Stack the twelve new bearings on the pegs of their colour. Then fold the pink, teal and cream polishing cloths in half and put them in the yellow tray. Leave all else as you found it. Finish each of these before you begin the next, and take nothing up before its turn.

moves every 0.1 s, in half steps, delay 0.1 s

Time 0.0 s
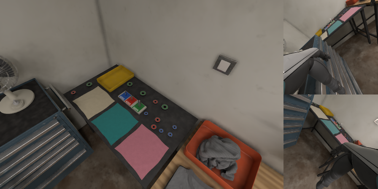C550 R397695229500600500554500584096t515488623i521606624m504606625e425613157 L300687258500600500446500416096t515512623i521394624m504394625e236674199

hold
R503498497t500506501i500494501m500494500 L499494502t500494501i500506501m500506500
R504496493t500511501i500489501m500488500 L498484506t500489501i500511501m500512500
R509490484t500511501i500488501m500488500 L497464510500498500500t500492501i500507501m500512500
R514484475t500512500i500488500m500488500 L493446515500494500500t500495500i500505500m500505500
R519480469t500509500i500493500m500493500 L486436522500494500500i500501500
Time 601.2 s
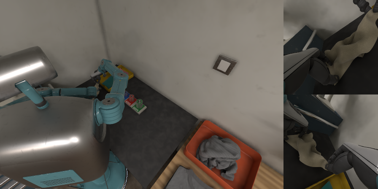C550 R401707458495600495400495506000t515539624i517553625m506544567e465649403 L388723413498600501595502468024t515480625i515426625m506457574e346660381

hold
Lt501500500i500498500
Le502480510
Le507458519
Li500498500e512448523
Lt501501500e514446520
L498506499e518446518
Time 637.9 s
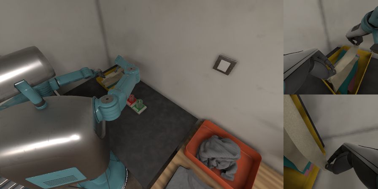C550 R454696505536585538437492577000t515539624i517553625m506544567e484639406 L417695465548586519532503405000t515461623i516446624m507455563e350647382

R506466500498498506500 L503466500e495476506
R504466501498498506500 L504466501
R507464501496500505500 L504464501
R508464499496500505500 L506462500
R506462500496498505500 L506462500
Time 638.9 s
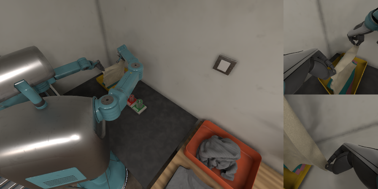C550 R457677504526591533436491576000t515539624i517553625m506544567e489631406 L420675465548586519531503405000t515461623i516446624m507455563e349636384

R511466496496498505500 L510466498
R511470496496498505500 L511468496e504476501
R512474495496498505500 L510474495e503470503
R514480493495498503500 L511478494e506472502
R516482490496498502500 L513480490e503480500
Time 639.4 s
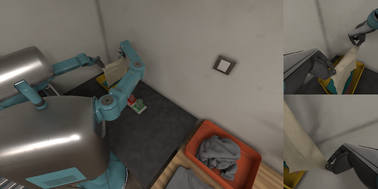C550 R461669503522593530434492575000t515539624i517553625m506544567e492627405 L423666464548586519531503405000t515461623i516446624m507455563e351629384

R522484484497498503500 L517484486e506486500
R525488480497498503500 L522486484
R524490481497498503500 L523488483
R520494483 L519494484
R513496488499498502500 L511496491
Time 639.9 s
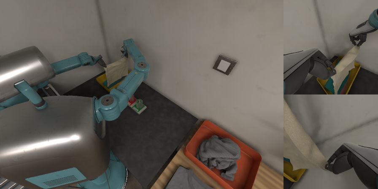C550 R466666498519594528433491574000t515539624i517553625m506544567e498626402 L427663460548586519531503405000t515461623i516446624m507455563e352627384

R508498494 L505498494
hold
hold
hold
hold
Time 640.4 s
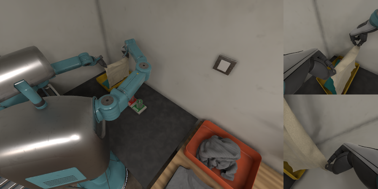C550 R467665497519594528433491574000t515539624i517553625m506544567e500626400 L428662459548586519531503405000t515461623i516446624m507455563e353626384

hold
hold
hold
hold
hold
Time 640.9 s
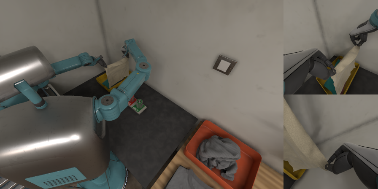C550 R467665497519594528433491574000t515539624i517553625m506544567e500626400 L428662459548586519531503405000t515461623i516446624m507455563e353626384

hold
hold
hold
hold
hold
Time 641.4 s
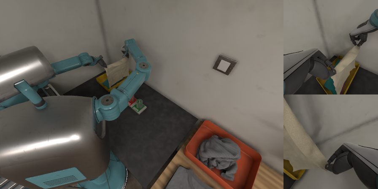C550 R467665497519594528433491574000t515539624i517553625m506544567e500626400 L428662459548586519531503405000t515461623i516446624m507455563e353626384

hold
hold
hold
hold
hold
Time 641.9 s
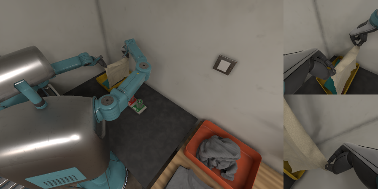C550 R467665497519594528433491574000t515539624i517553625m506544567e500626400 L428662459548586519531503405000t515461623i516446624m507455563e353626384

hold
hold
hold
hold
R500502500 L500502500
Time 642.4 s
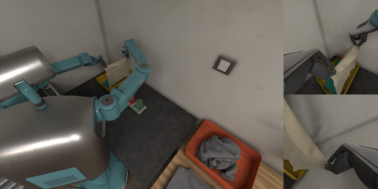C550 R467665497519594528433491574000t515539624i517553625m506544567e500626400 L428662459548586519531503405000t515461623i516446624m507455563e353626384

R500506500 L500504500
R500512500e503498497 L500508500
R500516500503502500500 L500512500
R500520500 L500516500
R498524499503502500500 L498518499
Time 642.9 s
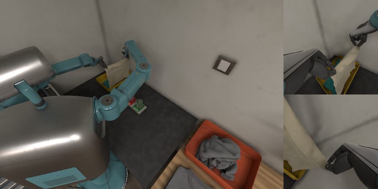C550 R467668497519594529433491574000t515539624i517553625m506544567e501626400 L428664459548586519531503405000t515461623i516446624m507455563e353627384

R498524499504502498500 L497518500
R498522499 L497518503
R497522500504502498500 L496520505
R495522503504502498500 L497522503
R493522505505502497500 L493520505
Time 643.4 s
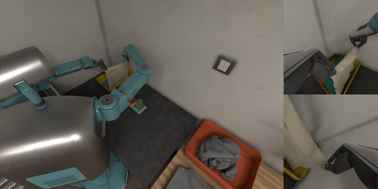C550 R467674497521593532435489575000t515539624i517553625m506544567e502629399 L428670459548586519531503405000t515461623i516446624m507455563e353630384

R491522508507502495500 L491520508
R488522508507502495500 L489520509
R488520508505502497500 L489520509
R488518508505502497500 L489520509
R488518508504504495500 L489518509e496504499
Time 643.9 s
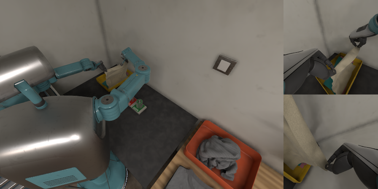C550 R464680499525590536436488576000t515539624i517553625m506544567e500632400 L425675462548586519531503405000t515461623i516446624m507455563e352633384

R487518510504504495500 L487518510e493502499
R487516510505502497500 L485516511
R485516511505502497500 L488516511
R487514510504504498500 L488514511
R485512511503504497500 L487514510
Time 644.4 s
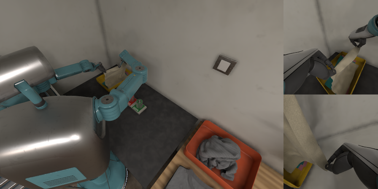C550 R461684502529588539437487577000t515539624i517553625m506544567e496634402 L422680464548586519531503405000t515461623i516446624m507455563e351635384

R488510511503502497500 L488512508
R491508508 L492508506
R496506505503502500500 L496504505
R499502502
R498500499500500500500 L500500500
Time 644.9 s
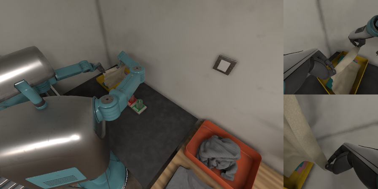C550 R458686504531587540439486578000t515539624i517553625m506544567e492636404 L420682466548586519531503405000t515461623i516446624m507455563e351637384

hold
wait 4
R499502502 L499502502
R496504505 L495504503
R490506505501500498500 L492506506500498500500
R488508508504502498500 L489508509
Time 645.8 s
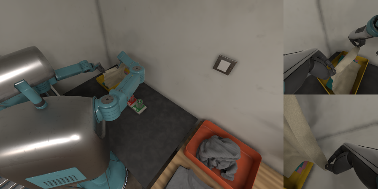C550 R458687505531587540439486578000t515539624i517553625m506544567e491636404 L420682467548586519531503405000t515461623i516446624m507455563e351637384

R487512510504504498500 L488510511500498500500
R484514513504504498500 L485512511500498500500
R482514511505502497500 L485512511501498498500
R482514511505502497500 L485514511
R484514510505504497500 L485514511500498500500
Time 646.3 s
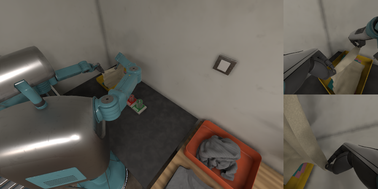C550 R454690507533584542440484579000t515539624i517553625m506544567e486638406 L416685469548586520533503406000t515461623i516446624m507455563e351638383

R482514511504504498500 L485514511
R484514510504504498500 L485514511500498500500
R482516508504504498500 L487516510
R484516510505506497500 L487514510
R485516511507506498500 L487514510
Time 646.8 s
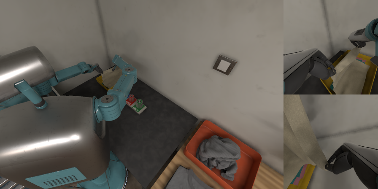C550 R450693510536582544443483580000t515539624i517553625m506544567e479641407 L412689472548586520534503406000t515461623i516446624m507455563e351641383

R482516511507506498500 L487516510
R481516510507506498500 L484518510
R478514510507506498500 L482516511
R479516509507508498500 L482516511
R482518508507508498500 L485518508
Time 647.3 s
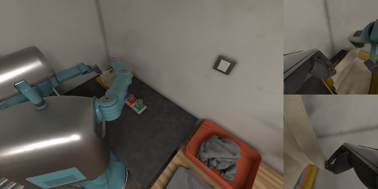C550 R445697513541579546447479582000t515539624i517553625m506544567e469645408 L408693475548585520534503406000t515461623i516446624m507455563e352643382

R486518507506506500500 L488518505
R490518502504504498500 L492518503
R497518497 L497518500
R502518494 L503520497
R505516494 L504518495
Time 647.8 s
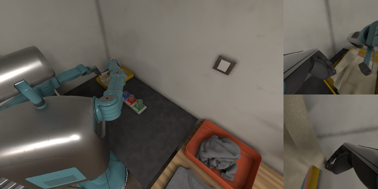C550 R442702514544576548451476584000t515539624i517553625m506544567e460649407 L406698476548585520534503406000t515461623i516446624m507455563e354645381

R504512495 L504514495
R504508498 L503508497
hold
R501502498
hold
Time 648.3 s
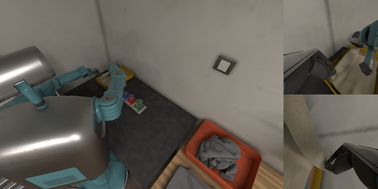C550 R443705513544576548451476584000t515539624i517553625m506544567e461650407 L406701476548585521534503406000t515461623i516446624m507455563e355647381

hold
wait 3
R501500498499500502500 L501500498
R503500497 L504502495
R507500495498498499500 L509504492
R509502492496494499500e526490501 L512506489500502500500
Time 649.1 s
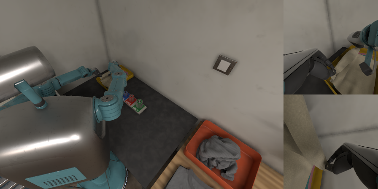C550 R444705513543577547451476584000t515539624i517553625m506544567e463650407 L407701475548586521534504406000t515461623i516446624m507455563e354647381

R513504490496494499500 L516506487
R515504489496494499500 L517508486500502500500
R516506487494494498500 L519510484500504500500
R516506487494494498500 L516510485
R515506489493496499500 L516510485500502500500e499500502
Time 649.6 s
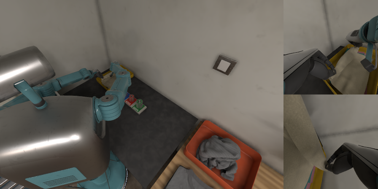C550 R447706510542578546446480582000t515539624i517553625m506544567e470649407 L411703472548586520532504405000t515461623i516446624m507455563e354648380

R515506489493496499500 L517510486
R513506490496496499500 L519510487500502500500
R515508489496496499500 L517512486
R515510489494496498500 L516512487500502500500
R513510490494498498500 L516514487
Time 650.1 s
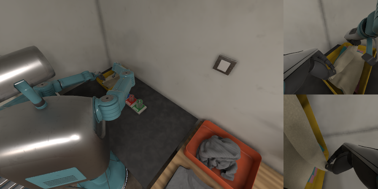C550 R451708507541580544443485581000t515539624i517553625m506544567e476648406 L415706468548586519531504405000t515461623i516446624m507455563e354649380

R512508492496498499500 L516514487
R512508492496498499500 L512512489e505516494
R510506495 L508508494e504514495
R503504497498500499500 L505506497
L501502498
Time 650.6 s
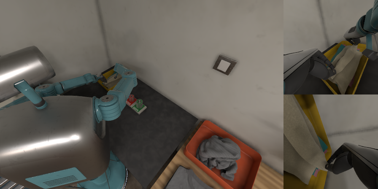C550 R454710505542581542441489580000t515539624i517553625m506544567e479648406 L419709465548586519530504405000t515461623i516446624m507455563e356652379

hold
hold
hold
hold
L500500500
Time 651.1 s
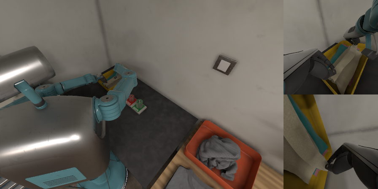C550 R454710505542581541441490580000t515539624i517553625m506544567e479648406 L419709465548586519530504405000t515460623i516446624m507455563e356652379

hold
R500498500 L500496500
R500494500 L499492502
R499488502503502500500 L496486502
R497484503504502501500 L495482503
R496482502506502502500 L493476505
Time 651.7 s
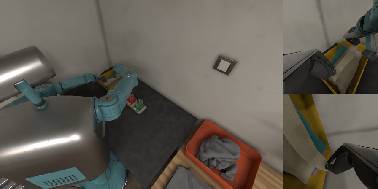C550 R454708505542580542442488580000t515539624i517553625m506544567e480647406 L418707465548586519530504405000t515460623i516446624m507455563e354651379

R495480503506502502500 L492474506
R493480505506504502500 L491474508
R492480506 L491474508500498500500
R490480505504502501500 L488476508
R489480506504502501500 L488476508
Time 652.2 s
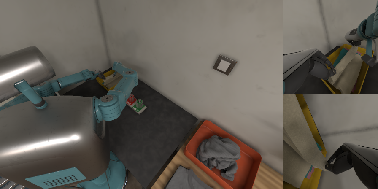C550 R452703506542579545444484581000t515539624i517553625m506544567e481646406 L416700467548586519531504405000t515460623i516446624m507455563e352649381

R491480508504504501500 L488474511
R489478509 L487474512
R488478511504502501500 L484474513500498500500
R484478513504502501500 L485476511
R484482513504502501500 L485480514500498500500
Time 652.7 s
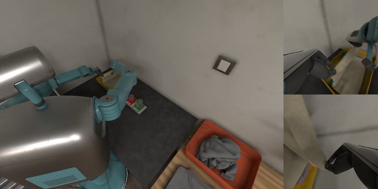C550 R449697509542577547446480582000t515539624i517553625m506544567e478645407 L412693470548586520532504405000t515460623i516446624m507455563e349645382

R484486513504504501500 L484484515
R485494514504504501500 L484490515500498500500
R483498514504504501500 L481496516
R483500514505502504500 L480500517
R481502516506502505500 L480500517502498501500
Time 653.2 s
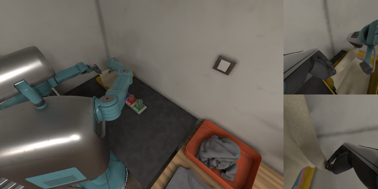C550 R444695513542576549449476583000t515539624i517553625m506544567e470645408 L407691475547586520533504406000t515460623i516446624m507455563e350643382

R484504515507504504500 L481502516
R484504513506504502500 L483502514502498501500
R489502509 L485502511
R493502505502500501500 L493502508
R499500502502500501500
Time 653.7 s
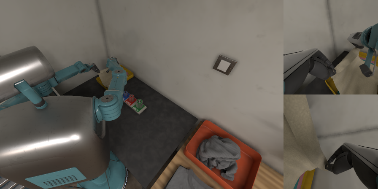C550 R441696516542576551452471583000t515539624i517553625m506544567e462646408 L403691478547586522534505406000t515460623i516446624m507455563e351643382

L500500500
R500500500
hold
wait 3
R500502500 L499504502
R499506502502500501500 L499508502503500500500
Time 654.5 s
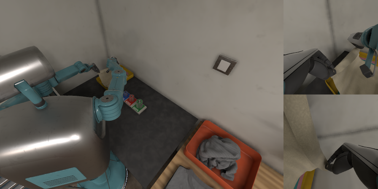C550 R441696516541575551452471583000t515539624i517553625m506544567e462647408 L403691478546586522534505406000t515460623i516446624m507455563e351643382

R499510502503500503500 L499512502
R497514500503500503500 L496516502
R499516502504500501500 L497520503
R499518502504500501500 L497524503502500501500
R500518500 L499522502
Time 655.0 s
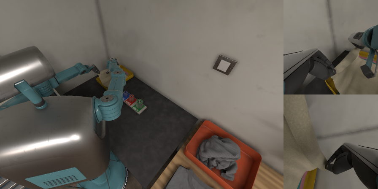C550 R440699516541575553452468582000t515539624i517553625m506544567e460649407 L403695479547586523534506406000t515460623i516446624m507455563e353645382

R500516500502500501500 L499520502
R500514500 L501518498
R503512497 L504518495
R507510495497498497500 L508516494
R511510494495498496500 L513512490
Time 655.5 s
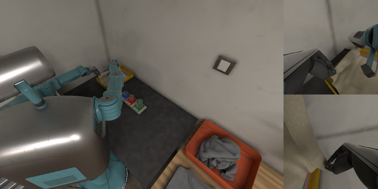C550 R440703516540574554452467581000t515539624i517553625m506544567e458651407 L403700478546586523534507406000t515460623i516446624m507455563e355647381

R513508490494498495500 L516512487498502499500
R516508487493496496500 L516512485
R516508487493496496500 L516512485498502499500
R516510487493496496500e530492502 L517512486
R515510486494498498500e527490502 L516512487497502500500e503498500
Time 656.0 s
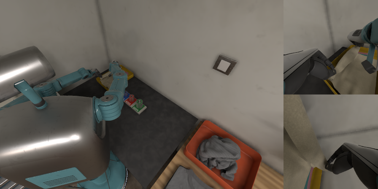C550 R444705513541576551449473582000t515539624i517553625m506544567e465651407 L407703475547585522533506406000t515460623i516446624m507455563e355650380

R515508486494498498500e526494501 L516510487
R515510486491496498500 L513508488498502499500
R516510487491496498500 L515512486
R515510489494498498500 L515512486
R515510489494498498500 L517510486498502499500
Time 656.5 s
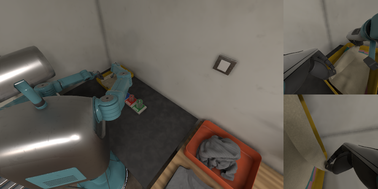C550 R448708509542578547446480582000t515539624i517553625m506544567e471649407 L411706471548586520532504405000t515460623i516446624m507455563e355650380

R515510489494496498500 L516510487
R515508489494496498500 L516510487
R515506489493496496500 L516510487499502502500
R515506489491498498500 L516508487
R513506490493498499500 L515508489500502500500
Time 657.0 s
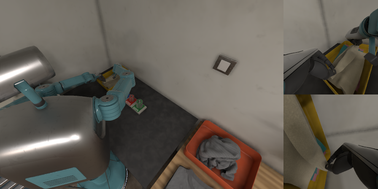C550 R452710506542579543443486581000t515539624i517553625m506544567e477648406 L416709467548586518530503405000t515460623i516446624m507455563e357652379

R512504492496498499500 L513506490
R508502494 L509504492
R505502497498498499500 L507502495
R501502498 L501502498
hold
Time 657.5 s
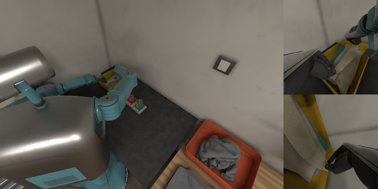C550 R455711504542580542441489580000t515539624i517553625m506544567e479648405 L418711465548586518530503405000t515460623i516446624m507455563e357653378

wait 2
R499498502 L500498500
R497496503 L499494502
R495492503502502501500 L496486502
R493488505504502501500 L496480502
R492484506504502501500 L495476503
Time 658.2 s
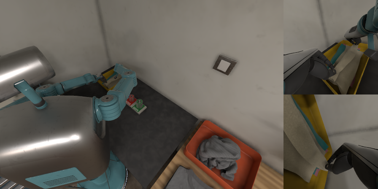C550 R454711505542580542442489580000t515539624i517553625m506544567e479648406 L418709466548586518530503405000t515460623i516446624m507455563e356653379

R491484508504502501500 L492474506500498500500
R488484508506502502500 L492476506
R491484508506502502500 L489476506
R491484508503504503500 L488476508
R488482508504504501500 L489478509500498500500
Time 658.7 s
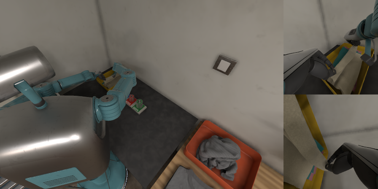C550 R452706507542579545443484581000t515539624i517553625m506544567e478647406 L416703467548586519531503405000t515460623i516446624m507455563e353650380

R487482510506502502500 L489480509
R487482510506502502500 L487478510
R487480512504502501500 L485476511502500501500
R485482511504504501500 L484478513502498501500
R485484511506504502500 L483482514
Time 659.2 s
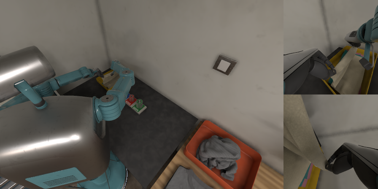C550 R448701510542578547446480582000t515539624i517553625m506544567e474646407 L412696470547586520532504405000t515460623i516446624m507455563e350646381

R485486511506502502500 L481486516503498500500
R487492512506502502500 L481492516
R485496511506504502500 L481496516503498500500
R485500511506504502500 L480500517504498501500
R487500512507504504500 L478502516506498502500e497494503
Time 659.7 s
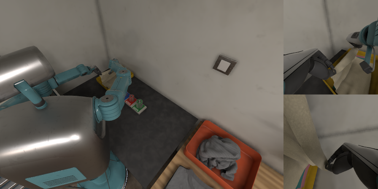C550 R444699513542576549449475582000t515539624i517553625m506544567e469646408 L408694474547585522533506406000t515460623i516446624m507455563e349645382

R487502512507502504500 L478506516506498502500
R487504510507502504500 L478506516506498502500
R489504506507502504500 L483508514507500504500
R493506505505502504500 L484510513507500504500
R496508502503500503500 L488518511507498504500
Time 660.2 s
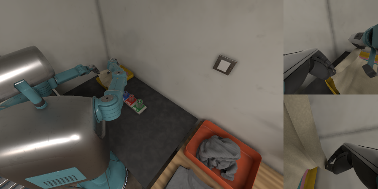C550 R441699516540574553452468582000t515539624i517553625m506544567e462648407 L402695478545585527534512407000t515460623i516446624m507455563e349645382

R496512502504500501500 L489524509509498502500
R499514502504500501500 L492526506509500502500
R498514499503500503500 L493528505506500502500
R500514497503500503500 L497528503506500502500
R503516500 L500526500506500502500
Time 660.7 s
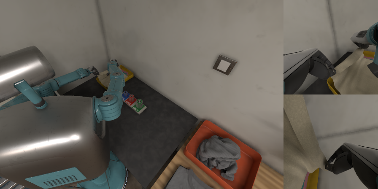C550 R440702516539574555453464581000t515539624i517553625m506544567e459651406 L399702481542584534534519408000t515460623i516446624m507455563e353650380

R503514500502500501500 L501524498
R503510497 L501522498503500500500
R503508497 L501516498
R503506497 L501510498502500501500
hold
